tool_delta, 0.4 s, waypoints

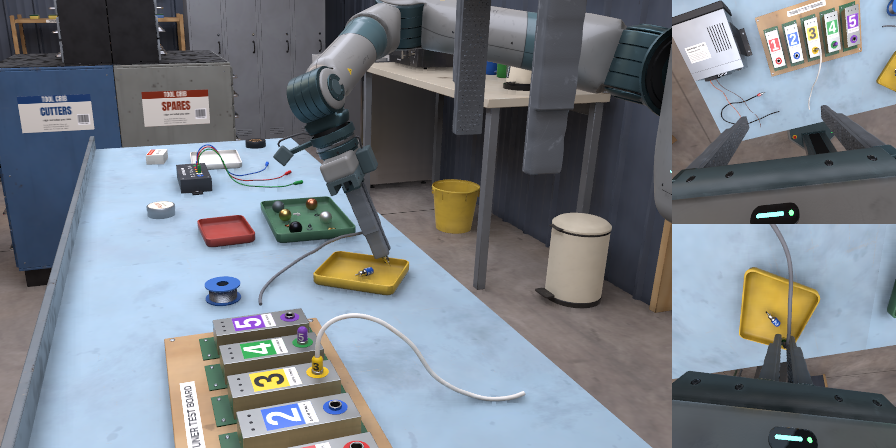R 70 372 958, 39 92 -7, 17 0 99, 10. L 128 100 497, 0 100 0, -18 0 98, 128. Camera 417, 0 33 94, 100 0 0

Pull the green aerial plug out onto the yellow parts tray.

R503500505500500500490 L500500500500500500500
